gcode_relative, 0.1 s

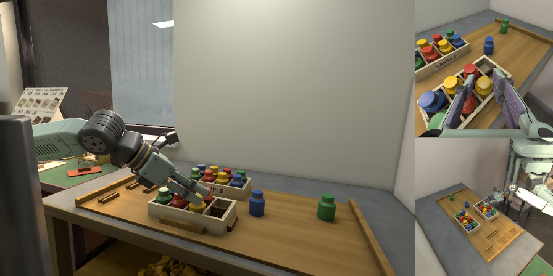R 379 -416 93, -5 -79 -62, -100 6 0, 36. Base. Camera -75 -218 310, 88 -44 -17, -45 -89 2

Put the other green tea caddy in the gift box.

G91 G1 X-2.9 Y-8.7 Z5.0 A0.0 B0.0 C0.0 S52.3
